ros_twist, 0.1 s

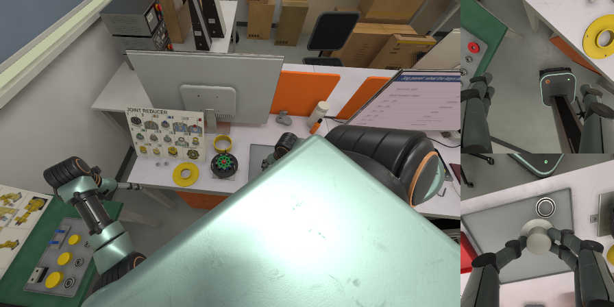R 246 -406 136, 2 1 -100, 80 60 2, 26, tips 0 -21 145, 12 23 146, -12 21 146. L 501 199 243, 0 0 -100, -16 -99 0, 126, tips 0 75 145, 12 -74 147, -12 -74 147. Base. Camera 105 -42 886, 39 -30 -87, -60 -80 0

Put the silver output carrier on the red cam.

right_twist: {linear: {x: 0.191, y: 0.142, z: 0.104}, angular: {x: -0.01, y: 0.00, z: 0.20}}
right_gripper: {position: 0.012}
right_thumb: {thumb_x: 0.000, thumb_y: 0.000, thumb_z: 0.000}
right_index: {index_x: 0.000, index_y: 0.000, index_z: 0.000}
right_middle: {middle_x: 0.000, middle_y: 0.000, middle_z: 0.000}
left_twist: {linear: {x: 0.000, y: 0.000, z: 0.000}, angular: {x: 0.00, y: 0.00, z: 0.00}}
left_gripper: {position: 0.126}
left_thumb: {thumb_x: 0.000, thumb_y: 0.000, thumb_z: 0.000}
left_index: {index_x: 0.000, index_y: 0.000, index_z: 0.000}
left_middle: {middle_x: 0.000, middle_y: 0.000, middle_z: 0.000}
cmd_vel: {linear: {x: 0.000, y: 0.000}, angular: {z: 0.00}}
